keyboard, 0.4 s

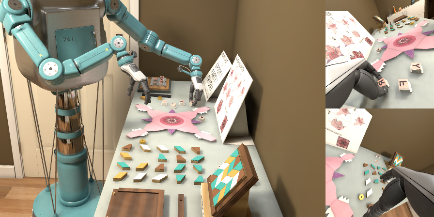R -86 535 1426, 0 100 0, 70 0 -71, 96, tips 15 -12 123, 21 106 124, 4 106 125. L 177 714 1835, -23 97 -11, -43 0 90, 8, tips 15 -30 124, 15 -64 125, 7 -43 68. Base. Camera 733, 1 38 93, 100 -3 0

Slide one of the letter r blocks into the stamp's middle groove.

L> a4 r43 w4 e2 x8 middle 0 0 -3
